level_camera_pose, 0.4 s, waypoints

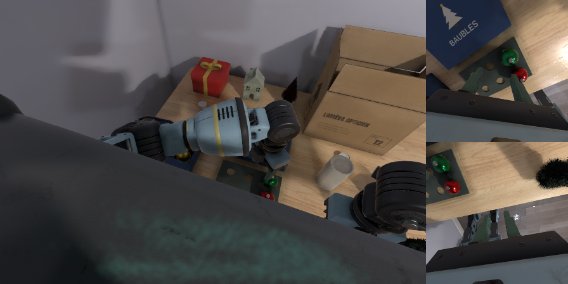R 266 481 105, 1 100 0, 94 -1 -35, 30. L 148 555 304, 0 100 1, 42 0 -91, 60. Base. Head 21 54. Camera 1430, 0 81 58, 100 0 0
R567620276501600500594499465030 L537639326500600501542500409060 B500500500 E500500

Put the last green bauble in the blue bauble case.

R566620277500600500594500465030 L546644323500600500541500409060
